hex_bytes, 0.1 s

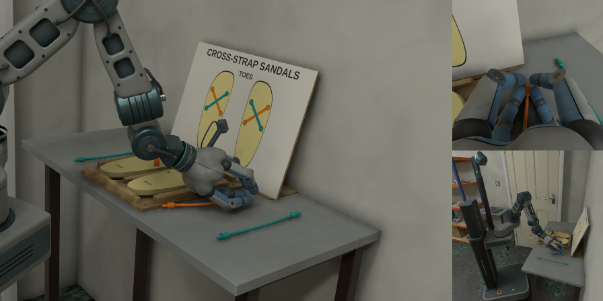R 86 458 1165, 80 49 34, -4 61 -79, 16, tips 0 -18 158, 18 0 158, 0 17 159, -17 0 159. Base. Camera 490, 3 30 95, 100 -10 0

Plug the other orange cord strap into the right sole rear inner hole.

83F7B77CA7B57B2806FD9800800800800800800800800800800800800800800800
